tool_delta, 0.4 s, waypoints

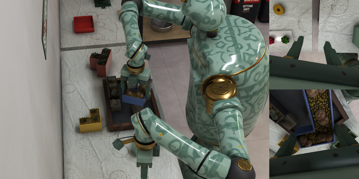R 5 1054 1179, -1 100 0, 95 1 -31, 90. L 34 1018 773, 0 100 0, 6 0 100, 51. Base. Camera 1191, 0 66 75, 100 0 0

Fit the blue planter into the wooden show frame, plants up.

R490546538500500448486 L500499501500500501500
